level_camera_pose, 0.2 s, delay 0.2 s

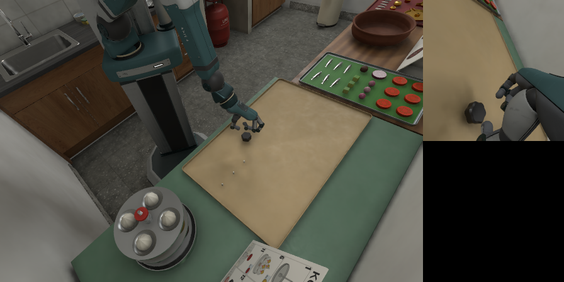R 41 649 523, -6 98 -20, 95 0 -30, 30, tips 16 16 107, 16 78 108, 6 43 74. Camera 705, -11 79 60, 99 14 0
R510662381494598480595500470030t500500500i500500500m500500500

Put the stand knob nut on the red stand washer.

R510672381494598480595500469030i500501500
